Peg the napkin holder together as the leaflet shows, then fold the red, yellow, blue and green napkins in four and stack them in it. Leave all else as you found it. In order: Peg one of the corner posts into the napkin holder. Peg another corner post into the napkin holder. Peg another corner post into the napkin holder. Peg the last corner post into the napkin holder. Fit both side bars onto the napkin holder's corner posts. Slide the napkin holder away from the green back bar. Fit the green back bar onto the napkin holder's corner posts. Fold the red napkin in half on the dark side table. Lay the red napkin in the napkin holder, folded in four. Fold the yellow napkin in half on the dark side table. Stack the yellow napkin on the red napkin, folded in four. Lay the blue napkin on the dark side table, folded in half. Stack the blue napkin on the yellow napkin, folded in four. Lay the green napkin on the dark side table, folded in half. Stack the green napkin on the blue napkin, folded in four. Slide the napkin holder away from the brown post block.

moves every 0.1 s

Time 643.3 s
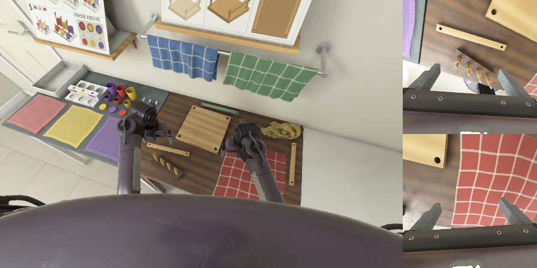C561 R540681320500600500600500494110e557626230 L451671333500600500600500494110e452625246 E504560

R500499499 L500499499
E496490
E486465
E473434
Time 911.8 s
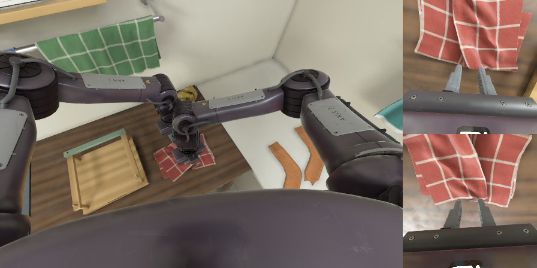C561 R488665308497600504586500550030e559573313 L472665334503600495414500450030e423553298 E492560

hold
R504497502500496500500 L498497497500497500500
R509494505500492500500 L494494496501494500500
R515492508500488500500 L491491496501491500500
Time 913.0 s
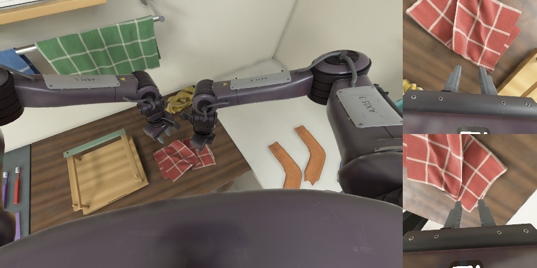C561 R501659322497600502547500588030e571562314 L461659330503600498445500417033e409551292 E492560

R500501515500483500500 L492501496500485500500
R500501515500484500500 L492501496500485500500
R500501516500484499500 L491501496500485501500
R501501515501484499500 L491501496500485501500
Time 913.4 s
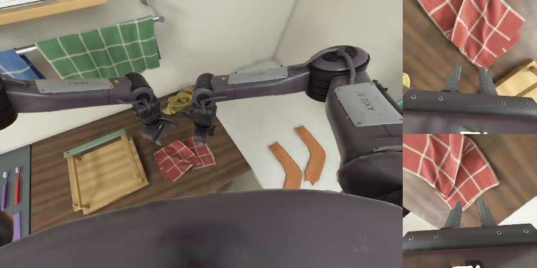C561 R501660329498600501523500597030e569560314 L457660329503600499466500406033e405553290 E492560

R501501515501484500500 L491501496500485501500
R500501516500483500500 L491501496500485500500
R500501516500483499500 L491501496501485500500
R500501515500484499500 L491501496501485501500
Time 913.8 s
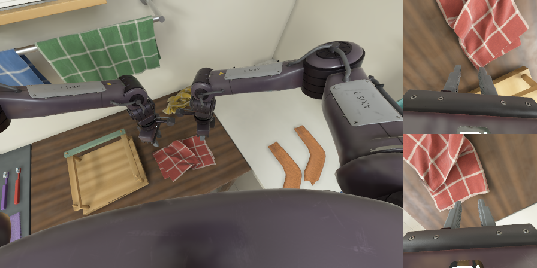C561 R501661336499600501497499600030e565559315 L453661328502600500488500401033e401555287 E492560

R500501515500484500500 L491501496500485501500e497501498
R501501515500484500500e488495502 L491501497500485501500
R502501516501483500500e486495503 L491501497500484500500
R501500516501483500500e487496502 L491501496500484500500
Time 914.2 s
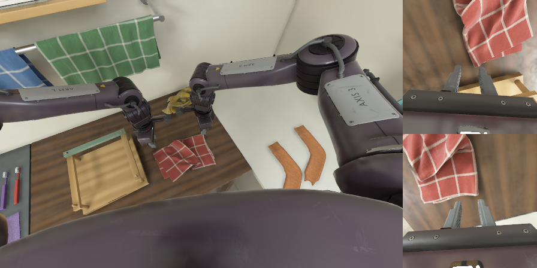C561 R502661343499600500472500596030e561556316 L449661327501600500512500401033e398555285 E492560

R500501514500484499500 L491501496500486501500
R500500511500488499500 L494501497500489501500
R501500507500493500500 L497501497500493500500
L498500498500497500500
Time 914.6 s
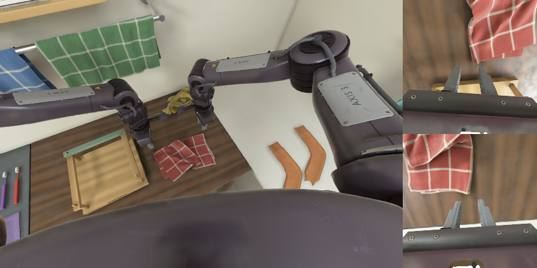C561 R502662349500600500455500589030e558555316 L446662326501600500529500404033e397556283 E492560

R501500499501499500500
hold
R501499499500500500500
hold
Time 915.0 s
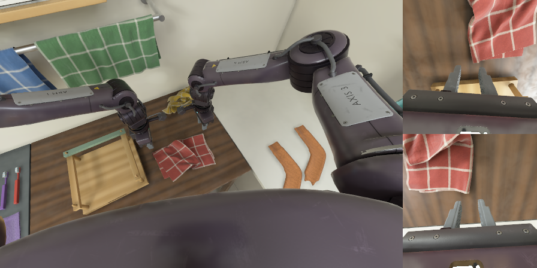C561 R501662349500600500454500589030e557555316 L445662326501600500530500404033e396556283 E492560

L501499499
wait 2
L501499499
R501500498
L501499499
hold
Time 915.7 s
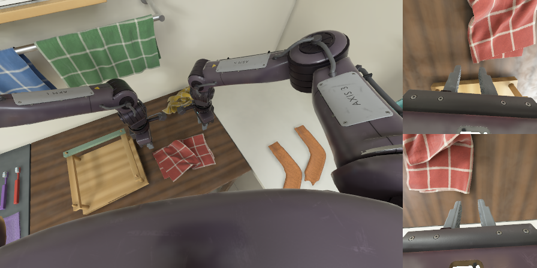C561 R502662349500600500454500589030e558555316 L446662326501600500529500404033e396556283 E492560

hold
R501504497500501500500 L502504497500497500500
R500509495500503500500 L503510495500493500497
R499515493500505500500 L504515493500490500500
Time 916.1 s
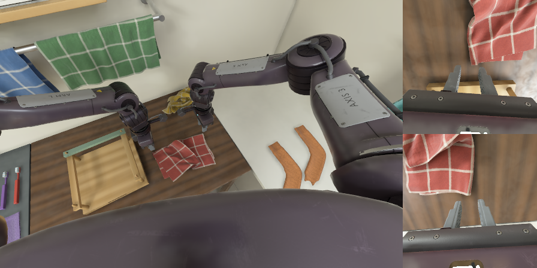C561 R501665348500600500457500590030e557556316 L446665325501600500536500407033e397558283 E492560

R498518493500506500497 L504519492500487500500
R498521492500507500500 L504521492501486500500
R499520493501507500500 L504520492501487500500
R500517494501504501500 L503517494500492500500
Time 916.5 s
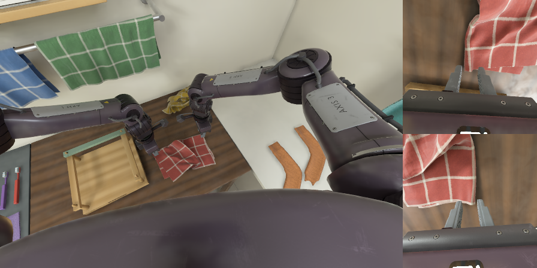C561 R501674345500600500466500594027e556563315 L448674321501600501553500415030e398564282 E492560

R500514496500502501500 L503514497500496500500
R501513498 L502513498e507504504
R500512498 L501512499e507504504
R501508499 L500508500
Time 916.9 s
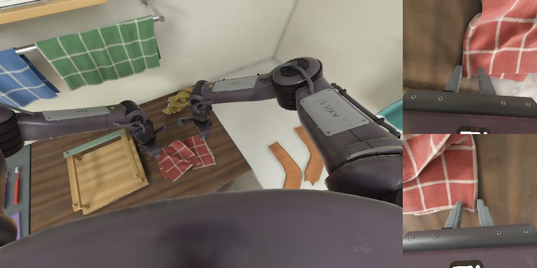C561 R500680344499600500467500594027e554567314 L448680321501600500555500417030e400567283 E492560

R501505499 L500505499
R501502500
hold
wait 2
L501500499
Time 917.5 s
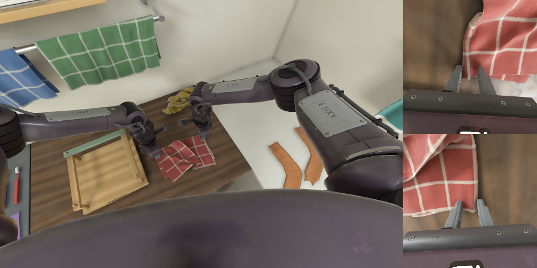C561 R500681345499600500467500594027e554568314 L448681321501600501555500417030e400568283 E492560

R501500499 L501501499
R501501499 L501503499
R501502498 L500503499
R501502498 L500502499
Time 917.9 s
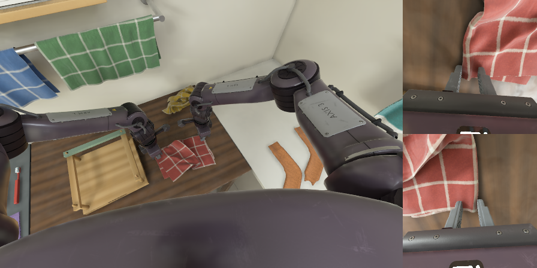C561 R500682344499600500467500594027e553568314 L448682321501600500555500417030e400569283 E492560

R500502499 L500502499
R500502499 L501503499500500500497
L501503499500500500496
R501502499500500500496 L501503499500500500504
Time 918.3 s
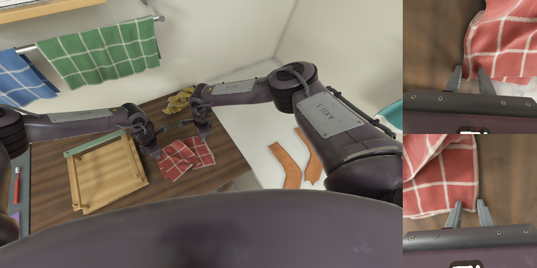C561 R500683345499600500467500594027e553569314 L448683322501600500555500417030e401569284 E492560

R501503500 L501502499
R501504499
hold
R501503500501500500500
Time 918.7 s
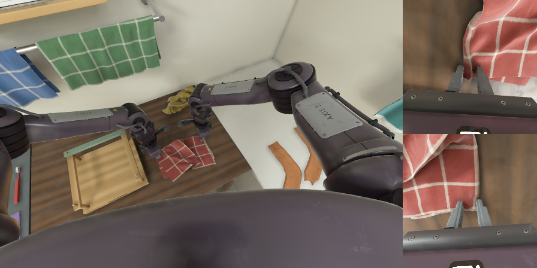C561 R500683345500600499467501594024e552570314 L448683322501600500555500417024e401570285 E492560

R501502500
R501502500501500500496 L500502500501500500495
hold
hold
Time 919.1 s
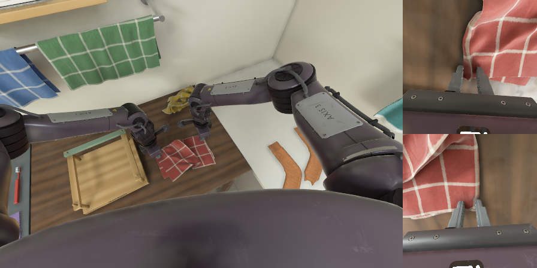C561 R500683345500600500467500594020e552569314 L448683322501600500555500417024e401570284 E492560

hold
hold
L499502500500500501500
R501502500500500500495 L499501500500500501496
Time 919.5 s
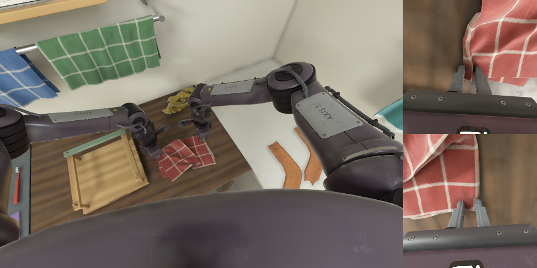C561 R500683345500600500467500594020e552569314 L448683322501600500555500417015e401570284 E492560

L500502500
hold
hold
hold
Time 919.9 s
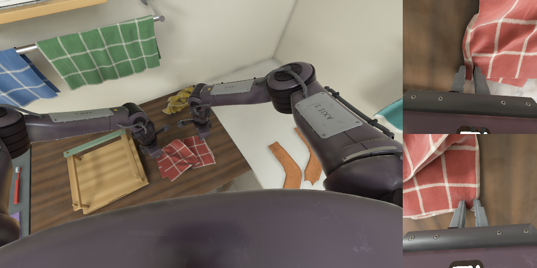C561 R500683345500600500467500594015e552569314 L448683322500600500555500417016e401570285 E492560

hold
R501502500501500501496 L500502499501500500496
hold
R501502499500500500500 L500503499500500500500
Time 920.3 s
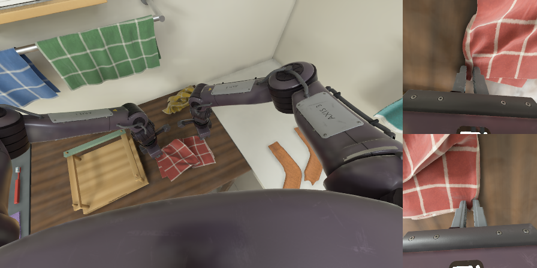C561 R500683345500600500467500594012e552569314 L448683322500600501555500417012e401570284 E492560

hold
R501502500500500500496 L500502499500500500495
hold
R501503499500500500497 L500503499500500500497
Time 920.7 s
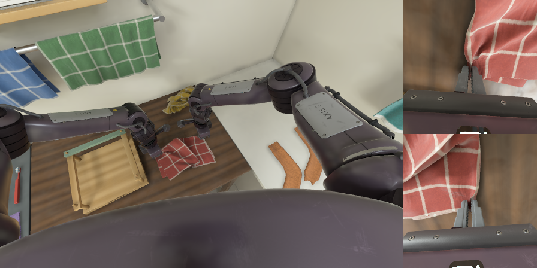C561 R500683345500600500467500594002e552569314 L448683322500600501555500417002e401570284 E492560

hold
R502502499 L500502498
hold
R502503499500500500497 L500502499500500500497
L500502499500500500504
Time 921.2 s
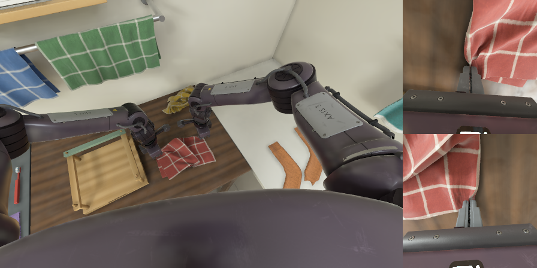C561 R500683345500600500467500594001e552569314 L448683322500600500555500417002e401570284 E492560

hold
R502502499500500500504
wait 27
R503499500500499500500 L500499498500501500500
R504495500500498500500 L499495497
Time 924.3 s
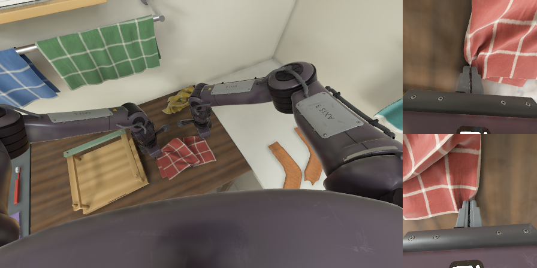C561 R500683345500600500467500594001e553569314 L448683322501600500555500416002e401569284 E492560

R505490501501498500500 L498490496500502500500
R505486502501497500500 L497485494
R506484502500497500500 L497484494500502500500
R506484502500497500500 L497484495500503500500
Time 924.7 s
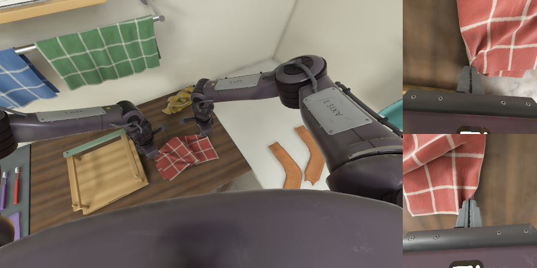C561 R502677346500600500463500593001e556565315 L447677319501600500552500415002e397566282 E492560

R505485502500496500500 L497485495500503501500
R505485503500496500500 L497485495500502501500
R506485502500497500500 L497485495500502500500
R506485502500497499500 L497485494500503500500
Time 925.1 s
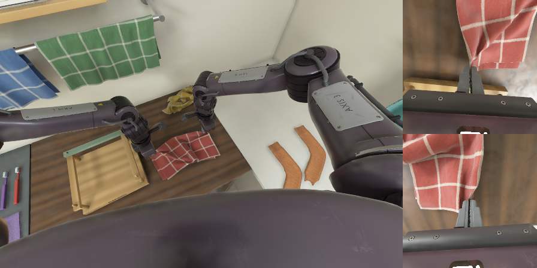C561 R504671347500600500458499591001e559561315 L445671318500600500549500413002e394563280 E492560

R505485501500497499500 L498485494500503500500
R505484500500497500500 L498484494e496490498
R506482497499498500500 L499482493499501500500e497488499
R507480495498499500500 L501480492498501500500
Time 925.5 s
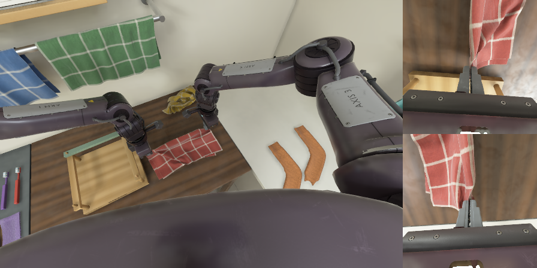C561 R507664348500600500454500589001e562557316 L444664315501600500546500411002e391558278 E492560

R507479493498500499500 L502480490
R507479493 L503479490498500499500
R507479492498500499500e505487500 L503478490498500499500
R507479492498500499500e505486500 L503479490498500499500
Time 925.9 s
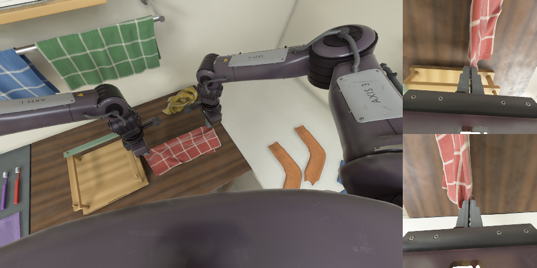C561 R509655345501600497454503589001e566551315 L445655312502600497546497411002e389554276 E492560

R507479492498500499500 L503479490498500499500
R507479492498500499500 L502479490
R508479492 L502479490498500500500
R508479492499500498500 L503480489498500500500e499486499
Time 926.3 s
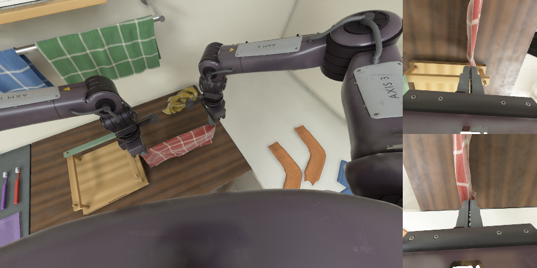C561 R512646342502600495454505589001e570546315 L446646308503600495546494411002e387551274 E492560

R509480490498500498500 L504481487498500499500e500481499
R510483488498500498500e505485497 L504483485498500499500e500480499
R512487485e506483496 L506486483497500500500e501483501
R513490483498500499500e508488496 L507490480e502490501
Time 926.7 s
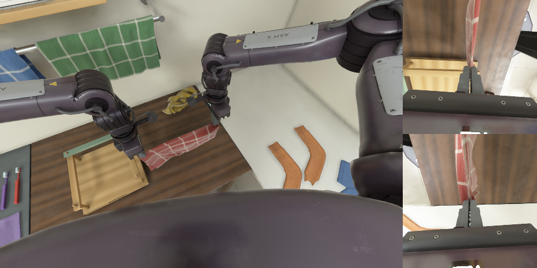C561 R515638336504600493454508588001e574539313 L449638302505600493546491412002e386543273 E492560

R514494481498500498500 L509494478498500500500e502496501
R514497480 L509498478498500500500
R513499480499500498500 L509499478498500500500
R513500480 L510500477498500500500
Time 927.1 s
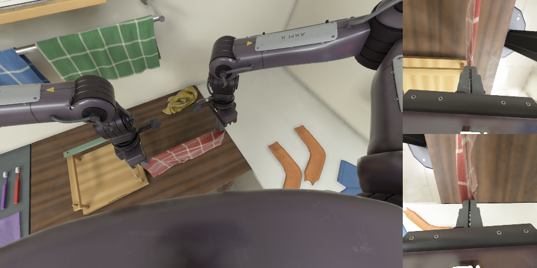C561 R519637328505599490454511588001e579537311 L453636294506599491546489412002e386542273 E492560

R513500479499500499500 L510500477498500500500
R513499480498500499500e508494496 L509499478498500500500
R511499485e502491497 L507499483498500500500
R508500490500500498500e501491498 L504500488
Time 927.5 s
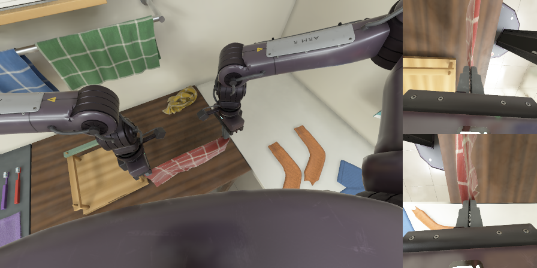C561 R523636321505599488454513588001e583536309 L457636286506599489546487412002e386543273 E492560

L501501493
R503500499500500499500
R502500500
hold
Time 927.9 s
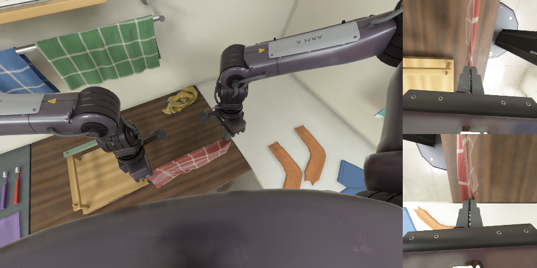C561 R524636319506599487454514588001e584534309 L458636285507599489546487412002e387543274 E492560

hold
hold
hold
R503502498500500499500 L500503495499501500500
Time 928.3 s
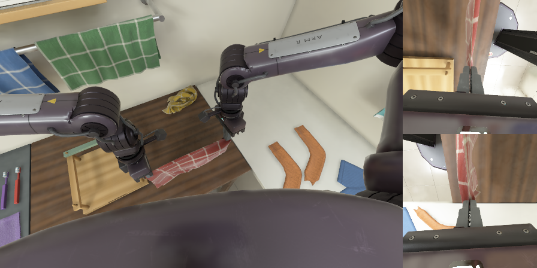C561 R524636319506599487454514588001e584534309 L458636285507599489546487412002e387543274 E492560

R504505496 L502505494498501500500
R505508494499500498500 L503507492498500500500
R506509493 L504509492498500500500
R504510495499500498500 L503511494498500500500
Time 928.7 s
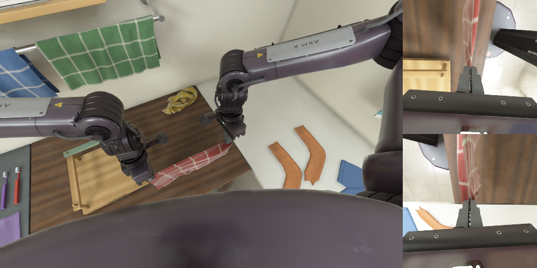C561 R525639316507599486454516588001e584536309 L459639282508599486545484412002e387545275 E492560

R502512498498500498500 L501512498498500499500
R499512503 L498511502498500499500
R497510507499500499500 L495510505
R497509508499500499500 L495509507499500500500
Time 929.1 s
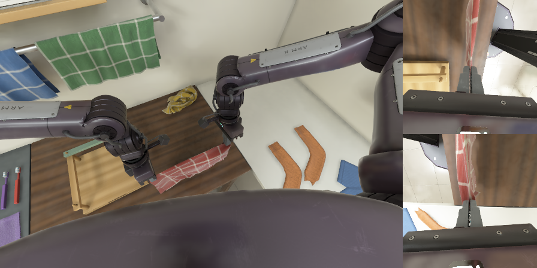C561 R525644318509598483455519587001e580538311 L459643283509598484545482413002e388548275 E492560

R497509508 L495509507499500500500
R497509508500500499500 L495509507498500500500
R497509508499500499500 L495509507
R497510509 L495510508499500500500e502500504
